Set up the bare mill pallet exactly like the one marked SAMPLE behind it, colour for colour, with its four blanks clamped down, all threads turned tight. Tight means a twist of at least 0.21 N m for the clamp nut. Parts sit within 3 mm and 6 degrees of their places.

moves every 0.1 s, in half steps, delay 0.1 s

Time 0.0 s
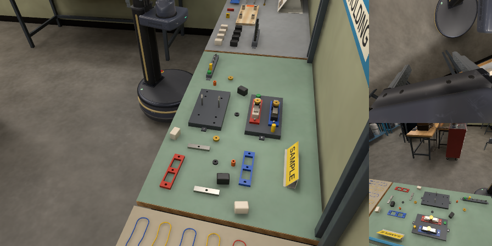C543 R418667705501600501551499586110e449591781

hold
B500499500
B502495501
R500500500 B503491502
B505486502
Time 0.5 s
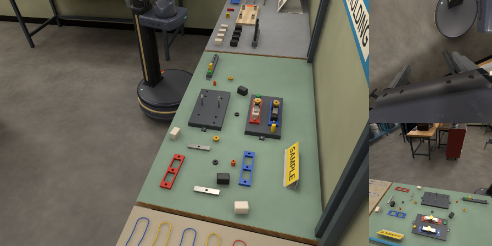C543 R418667703501600500551499586110e449591780

B506482502
B508477503
B509473505
B511469505
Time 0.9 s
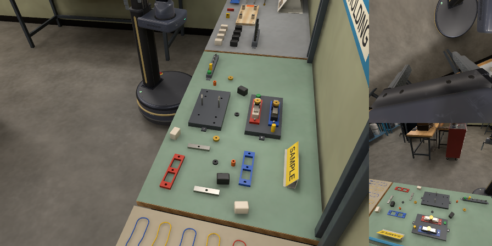C543 R417667694501600501550499587110e447591772

B512465505
B514460506
B515456507
B516454507
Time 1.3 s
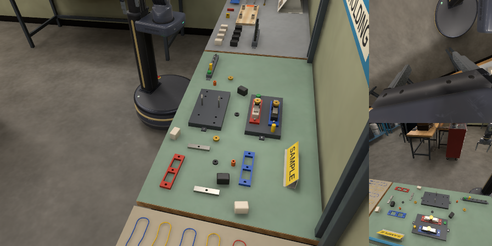C543 R415667677501600501549499587110e445591756

B517450508
B518447509
B520444509
B521441509
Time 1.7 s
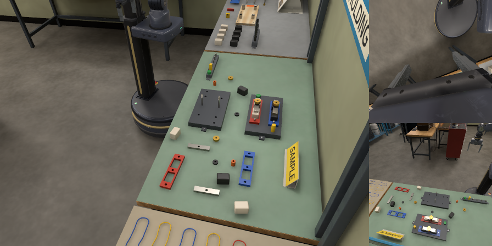C543 R414667653501600501546499589110e442591734

B521439509
B521437510
B523434511
B524433511
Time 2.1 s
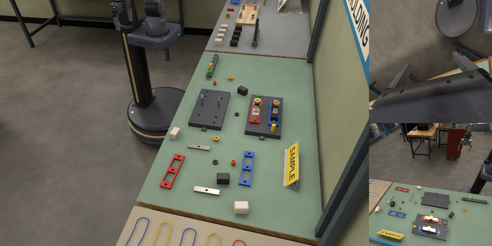C543 R413667624501600501544499590110e438591706

B524432510
B524431511
B524430511
B524430511
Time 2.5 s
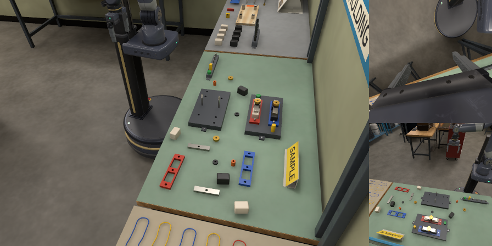C543 R413667592501600501541499591110e436591675

B524430511
B525429511
B524431511
B524432511
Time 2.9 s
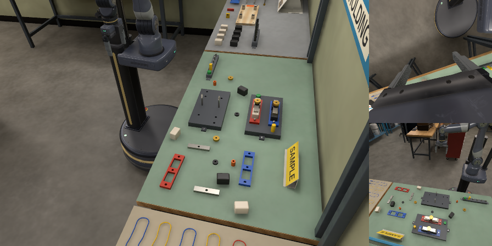C543 R414667558501600501538499593110e434591642

B524432511
B524433510
B522436510
B521438510
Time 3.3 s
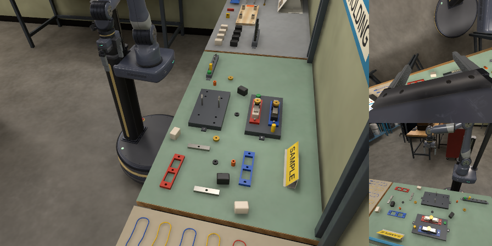C543 R416668526501600501535499594110e434591611

B521438510
B521442509
B520445508
B518448508
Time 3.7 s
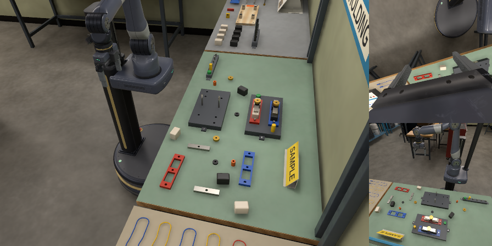C543 R419667498501600501532499595110e434591583

B516451508
B516454507
B515458507
B513462506
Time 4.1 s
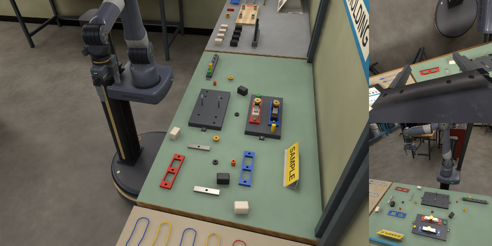C543 R422667476501600501530499595110e435591560

B512465505
B511469505
B509474505
B507478504
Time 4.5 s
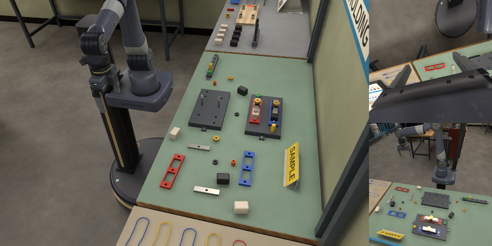C543 R425667461501600501528499596110e436591544

B506483502
B504487502
B503491501
hold
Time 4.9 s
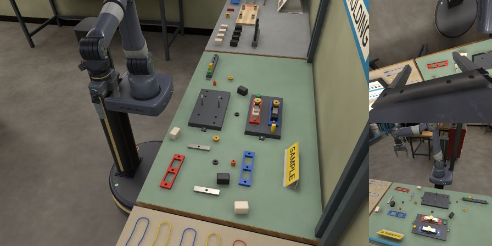C543 R426667453501600501527499596110e436591536

hold
hold
hold
hold
R516488507500502500500
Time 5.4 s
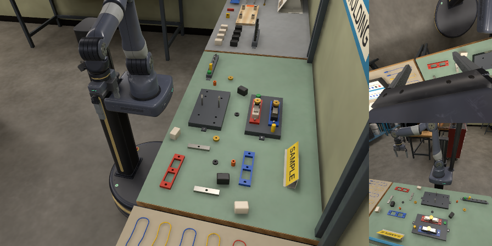C543 R426667453501600501527499596110e436591535

R535480514498504502491
R565484527498506502500
R588492540500508500487
R598500548500510498500
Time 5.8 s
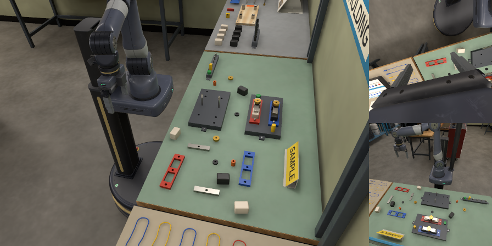C543 R436664457500600500531500595097e438590539

R596506552500512498490
R594512556500512500500
R594514560500512498490
R591516564500512498500
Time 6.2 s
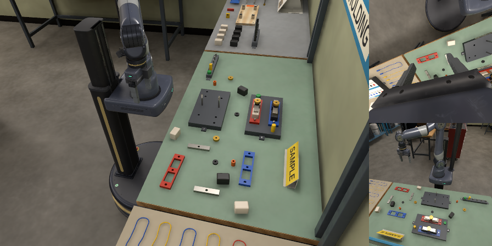C543 R457666469499600500539501592078e440589549

R585518566500514498489
R583520570500514498500
R581522574502514498490
R579524575502514498500
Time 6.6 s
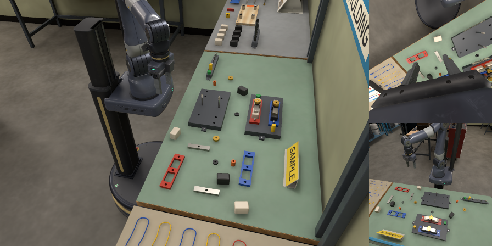C543 R475670484499600499548501588059e438589556

R575524575502514498490
R573524581500516498500
R571526583500516498490
R567528583502514498500
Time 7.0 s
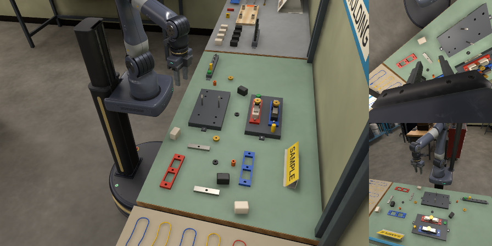C543 R493676504499600499559501581036e434589558

R564528585502514498500
R560528589502516498500
R556530590502516498500
R554530590502516498500
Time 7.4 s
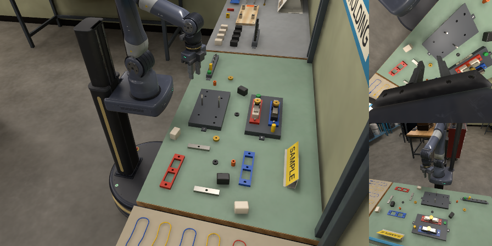C543 R504682521499600499567501574035e435589556

R552532594502516498500
R548532596502516498500
R546534596502516498500
R542534598502514498500
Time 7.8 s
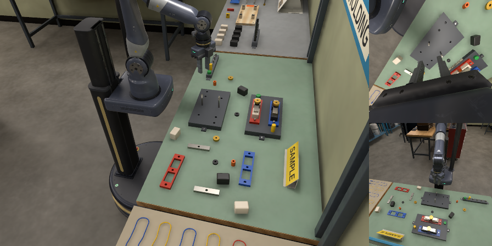C543 R516690544499600499576501565035e443589553

R538534600502514498500
R534536602502514498500
R530536599502514498500
R526536599502514498500
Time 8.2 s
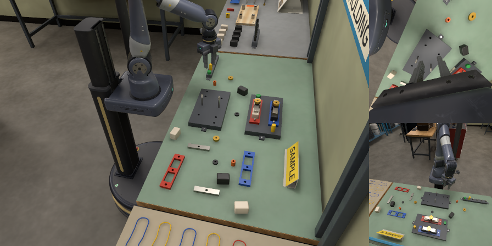C543 R523696563500600499582501557035e451590555

R522538601502514500500
R518540601502512500500
R514542601502512498500
R510544601502512498500
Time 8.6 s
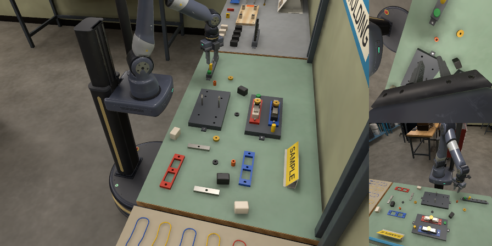C543 R527706588500600499588501548035e466594564

R506548598502510500500
R500554590504510500500
R499556578504508498500
R498548552502506498500
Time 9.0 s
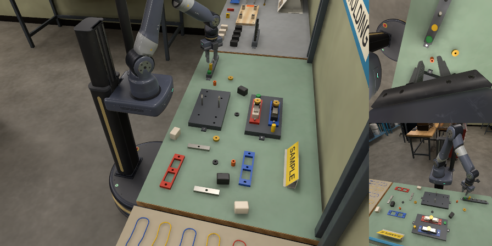C543 R527716606500600500591500542035e473598573

R499536526
R500520508
hold
hold
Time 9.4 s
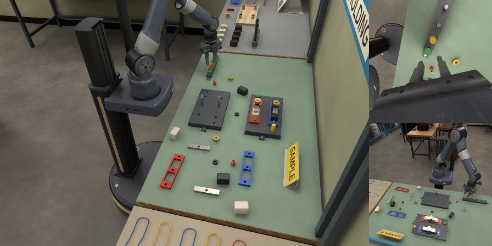C543 R527723611500600500592500540035e478602579

hold
R498500498
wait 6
R498498498
hold
hold
hold
R490524506
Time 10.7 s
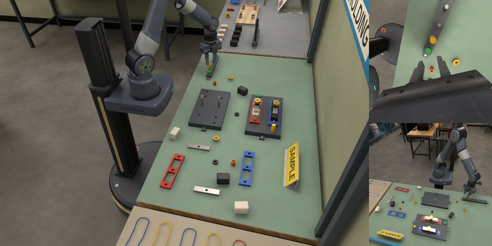C543 R527723611500600500592500540035e478602579

R484550511
R488554507
R494544502
R498538498
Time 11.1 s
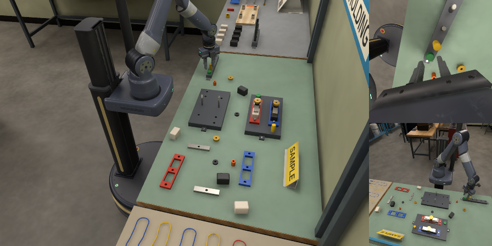C543 R525732613500600500592500540035e482605583

R498536498
R498526500
R498516500
R500506498
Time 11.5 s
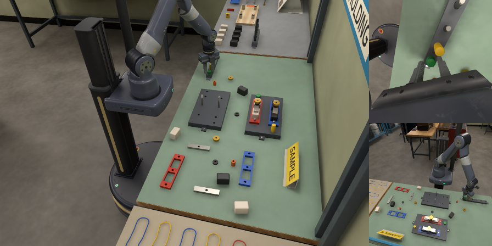C543 R525739613500600500592500540035e486609586

hold
hold
R498500500500500502479
hold
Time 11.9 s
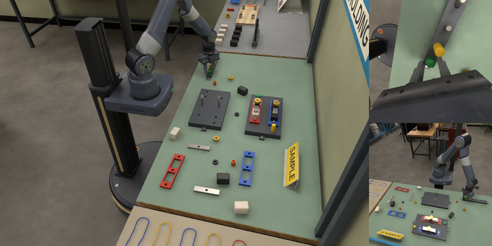C543 R525740613500600500592500540034e487610586

hold
hold
R500498498
hold
hold
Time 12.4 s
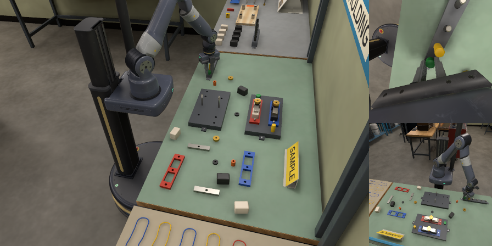C543 R525740613499600500592501540022e487610586

hold
R498482498
R498464496
R495452478500508500500
R492446454500516500500
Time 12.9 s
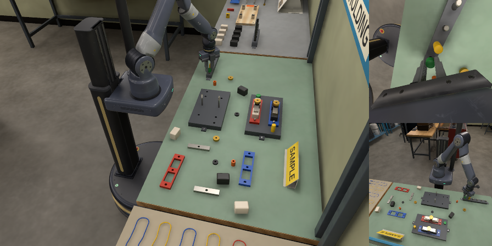C543 R525735612500600500592500539022e485608585

R489450431500524500500
R486460415500528500500
R486470405500530500500
R486478401498532500500
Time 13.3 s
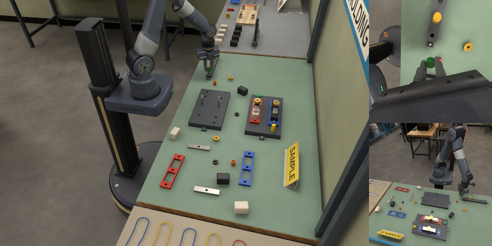C543 R522725596500600501598500521022e477600574

R486488401498532500500
R486500403498532500500
R486518411498528500500
R489532425498522500500
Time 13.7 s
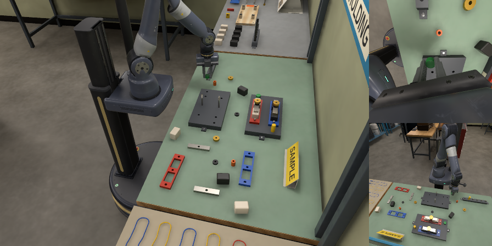C543 R520724576500600500600500497022e472596563

R494536454500514500500
R497530480
R498518494
hold
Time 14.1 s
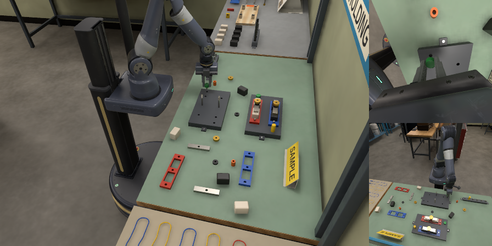C543 R519731567500600500599501489022e477598560

hold
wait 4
R500510500
R500522500
R502520500
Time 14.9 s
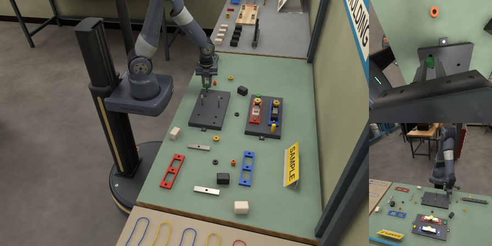C543 R518732567500600500599500489022e479599560

R500512500
R498510498
R498510498
R500510498
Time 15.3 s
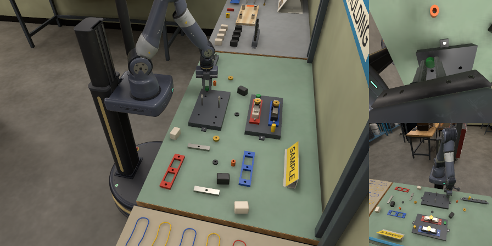C543 R519736567500600500599500489022e482600561

R498512498
R498512498
R498512498
hold
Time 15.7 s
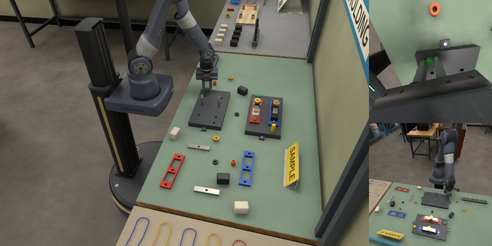C543 R519738567500600500599500489022e485602561

hold
R498502498498500500510
hold
hold
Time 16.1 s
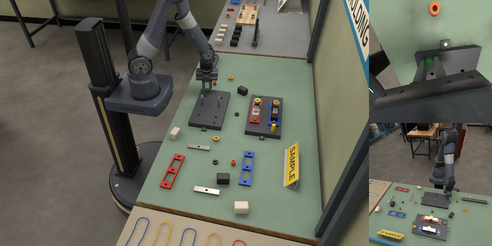C543 R519739567500600500599500489024e486602562

hold
R500496500
R500480500
R500462504
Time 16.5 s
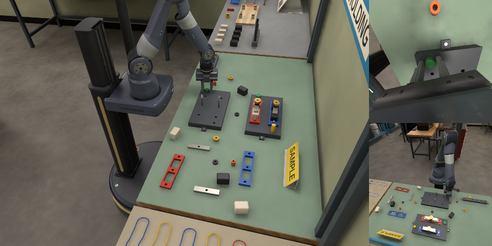C543 R519739567500600499599500489032e486602562

R503448530
R509444562
R514448587502500500500
R516456599502500500497
